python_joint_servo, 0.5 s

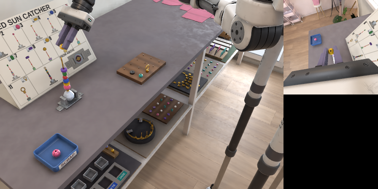R joints 66 87 -83 97 -64 59 -39, 816 -16 244, 33 67 -67, 89 -45 -1, 18. Torso joints 663. Camera 448 711 696, 10 -75 -65, -99 -16 3
arm.servo_j([1.155, 1.513, -1.440, 1.693, -1.112, 1.022, -0.682])
arm.gripper.move(0.018)
torso.move(0.663)

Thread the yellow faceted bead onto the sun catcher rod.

arm.servo_j([1.128, 1.491, -1.471, 1.684, -1.143, 0.984, -0.679])
arm.gripper.move(0.000)
